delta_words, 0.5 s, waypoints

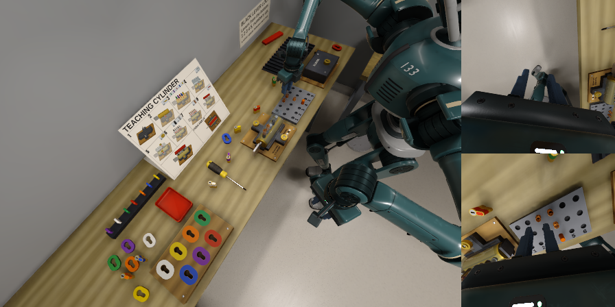R 207 727 709, 0 100 0, 76 0 65, 21. L 215 607 136, 0 100 0, -44 0 90, 36. Base. Camera 823, -6 88 47, 100 7 0

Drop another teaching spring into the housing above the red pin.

R right 1 down 59 L right 0 B500500500
